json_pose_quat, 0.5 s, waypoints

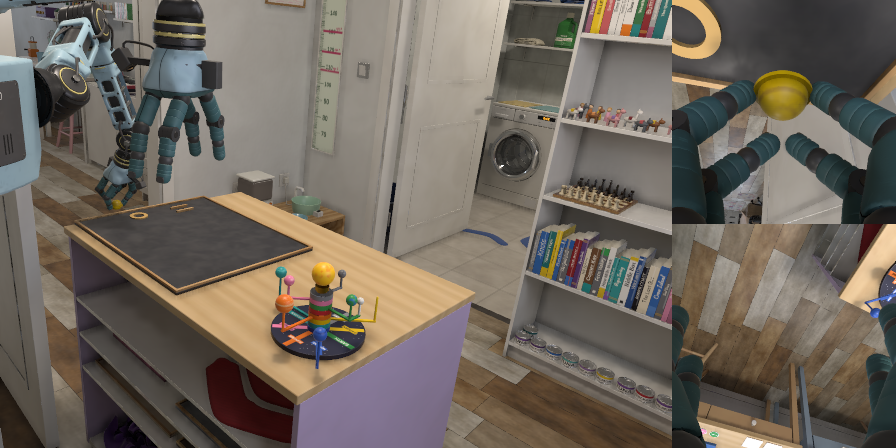R 557 -90 1220, 0 0 -100, 0 100 0, 112, tips 19 -66 131, 19 66 131, -19 66 131, -19 -66 131. L -95 586 852, -40 8 -91, -20 -98 0, 30, tips 18 22 131, 19 -24 131, -19 -10 127, -19 9 127. Base. Camera 926 -678 1400, -24 90 -35, 95 29 9
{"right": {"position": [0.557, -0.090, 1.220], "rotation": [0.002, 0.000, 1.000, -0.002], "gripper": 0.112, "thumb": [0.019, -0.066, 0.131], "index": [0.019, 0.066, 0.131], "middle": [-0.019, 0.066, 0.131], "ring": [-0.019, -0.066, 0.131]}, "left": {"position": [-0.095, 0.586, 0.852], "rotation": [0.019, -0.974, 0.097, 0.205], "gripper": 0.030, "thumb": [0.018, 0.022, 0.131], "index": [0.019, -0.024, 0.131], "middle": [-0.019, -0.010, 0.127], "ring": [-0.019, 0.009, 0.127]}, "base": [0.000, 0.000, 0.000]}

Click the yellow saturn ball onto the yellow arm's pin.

{"right": {"position": [0.562, -0.093, 1.218], "rotation": [0.000, 0.000, 1.000, -0.001]}, "left": {"position": [-0.092, 0.584, 0.853], "rotation": [0.020, -0.973, 0.097, 0.207], "gripper": 0.015, "thumb": [0.018, 0.012, 0.128], "index": [0.019, -0.008, 0.126], "middle": [-0.019, -0.011, 0.127], "ring": [-0.019, 0.008, 0.127]}, "base": [0.104, -0.049, 0.000]}
